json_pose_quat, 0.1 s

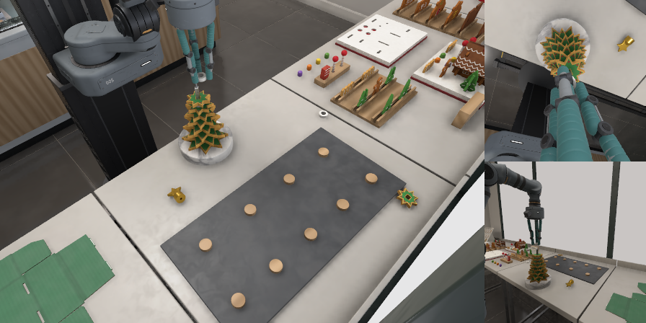R 481 90 250, -1 0 -100, 92 -39 -1, 25. Base. Camera 1048 -295 725, -48 42 -77, 69 72 -3
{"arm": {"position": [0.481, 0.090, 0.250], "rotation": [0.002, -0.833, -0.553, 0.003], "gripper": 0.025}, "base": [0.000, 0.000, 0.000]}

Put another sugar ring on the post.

{"arm": {"position": [0.475, 0.081, 0.245], "rotation": [0.001, -0.833, -0.553, 0.002], "gripper": 0.020}}
